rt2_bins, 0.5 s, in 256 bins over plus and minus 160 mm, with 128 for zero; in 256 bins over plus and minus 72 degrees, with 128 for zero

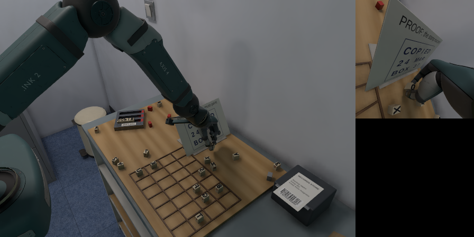R 662 29 52, 6 -29 -96, 90 43 -8, 9, tips 15 28 124, 15 61 125, 6 44 72. Base. Camera 207 -482 655, 43 69 -58, 82 -57 -6

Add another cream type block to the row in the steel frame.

0 47 151 152 148 158 82 240 128 128 128 128 128 128 128 128 128 128 128 128
